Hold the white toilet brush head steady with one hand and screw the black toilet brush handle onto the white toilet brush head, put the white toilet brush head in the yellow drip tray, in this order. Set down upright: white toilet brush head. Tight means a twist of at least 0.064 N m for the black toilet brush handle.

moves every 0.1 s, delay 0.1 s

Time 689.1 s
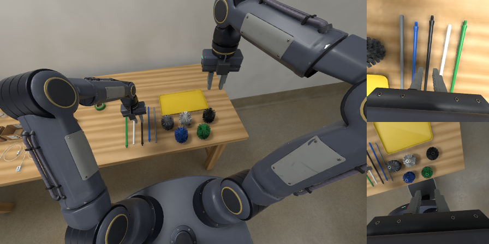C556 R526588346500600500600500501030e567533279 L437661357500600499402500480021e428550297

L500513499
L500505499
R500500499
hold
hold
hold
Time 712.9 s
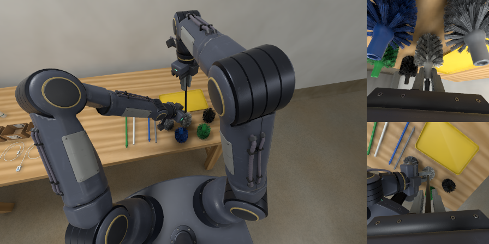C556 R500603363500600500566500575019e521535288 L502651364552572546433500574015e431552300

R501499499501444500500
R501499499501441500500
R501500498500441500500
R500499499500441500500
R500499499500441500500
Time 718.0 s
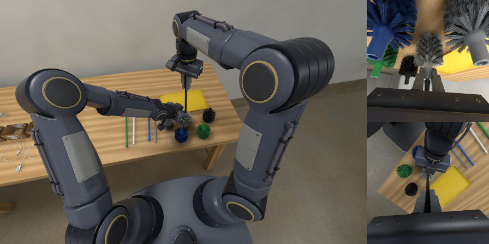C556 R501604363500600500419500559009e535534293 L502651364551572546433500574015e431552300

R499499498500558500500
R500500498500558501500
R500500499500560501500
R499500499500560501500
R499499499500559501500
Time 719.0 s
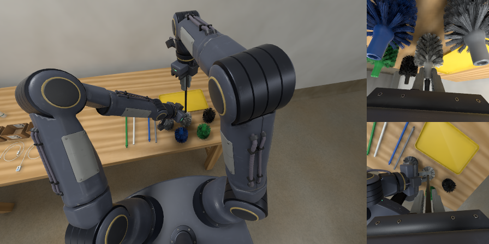C556 R500604363500600500567500574019e521535288 L502651364552572546433500574015e431552300

hold
R500500499500496500500
R500500499500477500500
R500500499501456500500
R501499499501444500500
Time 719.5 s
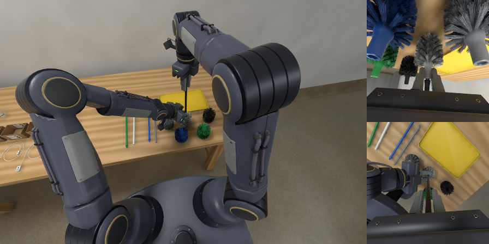C556 R500604363500600500551500586019e522535289 L502651364552572546433500574015e431552300

R501499498500441500500
R500499499500441500500
R500499499500441500500
R500499499500442500500
R500499499500440500500
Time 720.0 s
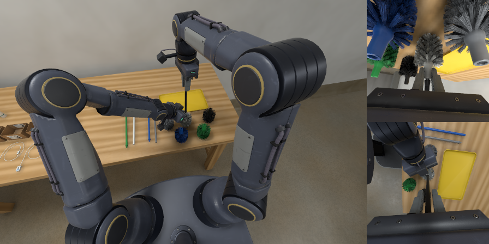C556 R500604363500600500452500587019e531534291 L502651364552572546433500574015e431552300

R500499499500440500500
R500499499500441500500
R500500499500442500500e507501505
R500500498500441500500
R500499498500442500500
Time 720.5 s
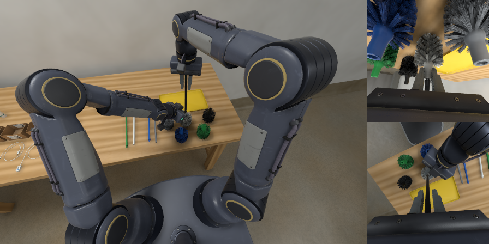C556 R500604363500600500400500501019e537534294 L502651364552572546433500574015e431552300

R500499499500442500500
R500499499500441500500
R500499499500441500500
R500499499500440500500
R500500499500440500500
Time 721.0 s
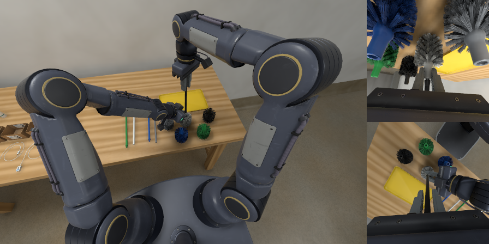C556 R500604363500600500449500414019e542535297 L502651364552572546433500574015e431552300

R500500499500440500500
R500500498500441500500
R500499499501441500500
R500499499500442500500
R500499499500441500500
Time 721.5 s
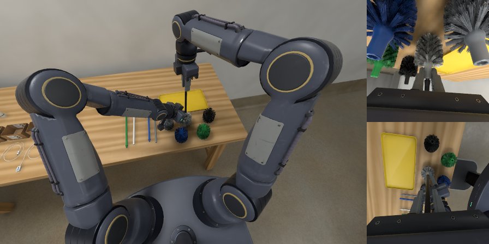C556 R500604363500600500549500413019e547537300 L502651364552572546433500574015e431552300

R500500499500445500500
R500500498500464500500e502501501
R500499498500485500500
hold
R500499499500500500481
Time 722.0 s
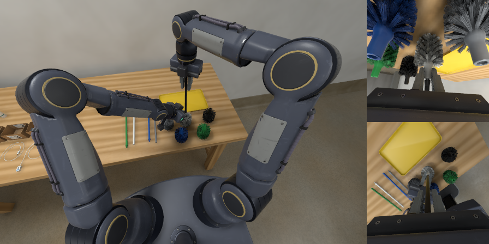C556 R500604363500600500591500459019e549538302 L502651364552572546433500574015e431552300

hold
hold
hold
hold
hold
R499499499501504500500
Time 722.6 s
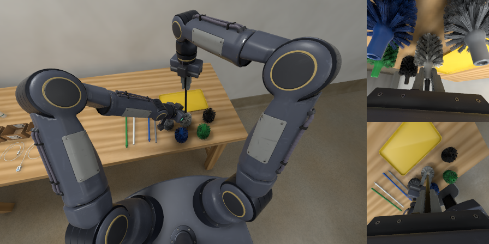C556 R501604363500600500591500459009e549538302 L502651364552572546433500574015e431552300

R500499499501524500500
R500499499500545500500
R500499499500556500500
R499499499500558500500
R500499499500558500500
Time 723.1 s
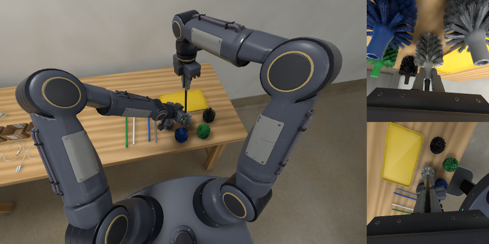C556 R500604363500600500550500413009e547537300 L502651364552572546433500574015e431552300

R500499498500559500500
R500499498500560500500
R500499498500559500500
R500499499500559500500
R500500499500558500500
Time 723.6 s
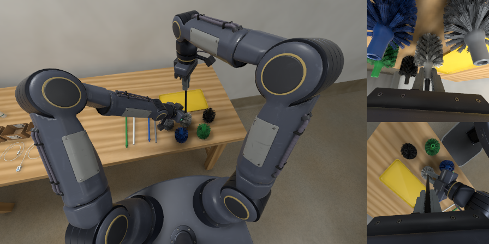C556 R501604363500600500450500414009e543535298 L502651364552572546433500575015e431552300

R500500499499559500500e486498495
R500499498499558500500
R499499498500560500500
R499499498500559500500
R500499498499559500500
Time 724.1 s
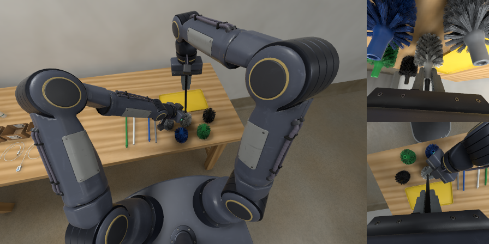C556 R500604363500600501400500500009e538534294 L502651364552572547433500574015e431552300

R500499499499560501500
R500499498500559501500
R499499498500558500500
R499499498500559501500
R499500499499558501500
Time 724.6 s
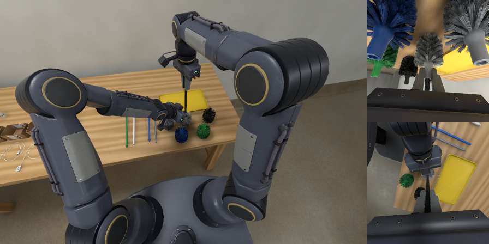C556 R501604363501600501450500587009e532534292 L502651364552572547433500574015e431552300

R500499499500559501500
R500499499500559501500e481502494
R499499498500559501500
R499499498500555500500
R499499499500536501500
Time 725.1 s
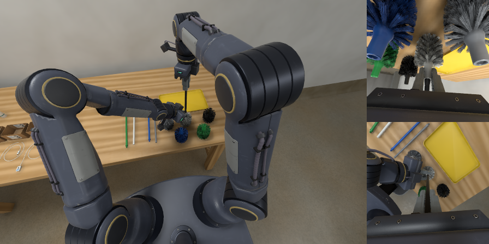C556 R501604363501600500550500587009e524535289 L502651364552572546433500574015e431552300

R500499499500515501500
hold
hold
R500499499501499501515
R500499499500499501510
